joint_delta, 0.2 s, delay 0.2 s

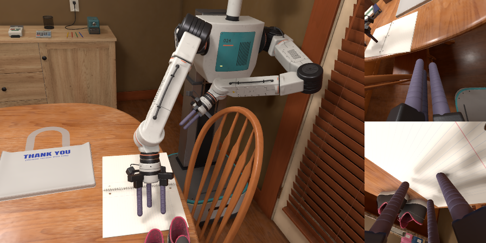R joints 115 15 -29 80 83 -30 18, 703 -573 784, 46 -7 -89, -88 14 -46, 69. L joints 82 -1 67 120 0 58 48, 293 -309 832, 21 -78 -59, -97 -10 -21, 16. Torso joints 693. Camera 1391 -787 1534, -80 34 -50, 35 93 8

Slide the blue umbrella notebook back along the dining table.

R490508502488501503495501 L504502502507503504499540
